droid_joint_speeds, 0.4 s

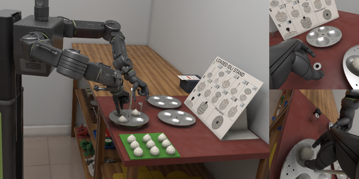R joints 98 54 -120 123 71 -30 -4, 444 -119 50, 20 -5 -98, 25 97 0, 24, tips 12 13 104, 13 63 105, 5 37 56, -8 35 50, -18 34 45. L joints 91 31 -112 109 35 -52 122, 537 0 62, 6 -47 -88, -99 -14 0, 27, tips 13 -12 104, 13 -66 105, 5 -37 63, -8 -34 56, -18 -33 50. Torso joints 715. Base. Camera 463 -1672 703, 2 94 -33, 100 1 9

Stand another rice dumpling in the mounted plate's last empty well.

[0.18, 0.59, -0.11, 0.37, 0.02, -0.13, -0.02, 0.54, 0.002, -0.007, 0.000, 0.000, 0.009, 0.000, 0.000, 0.002, 0.006, 0.000, 0.000, 0.003, 0.000, 0.000, 0.002, -0.01, 0.00, 0.00, 0.00, -0.01, 0.00, 0.01, 0.67, 0.000, 0.000, 0.000, 0.000, 0.000, 0.000, 0.000, 0.000, 0.000, 0.000, 0.000, 0.000, 0.000, 0.000, 0.000, 0.004, 0.000, 0.000, 0.000]
